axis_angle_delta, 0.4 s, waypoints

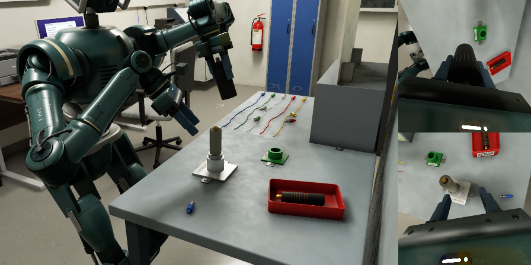R 438 -109 165, 58 28 -76, 43 -90 -1, 62. L 428 103 247, 33 3 -94, 88 -36 29, 49. Base. Camera 845 -855 494, -43 82 -38, 89 46 -1

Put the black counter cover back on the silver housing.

right position: -0.4 -9.6 2.6; rotation: -0.03 0.03 -1.00 13.9
left position: 3.0 -9.5 -0.2; rotation: -0.19 0.75 0.63 16.3; gripper: 3.6
base: 0.0 0.0 0.0
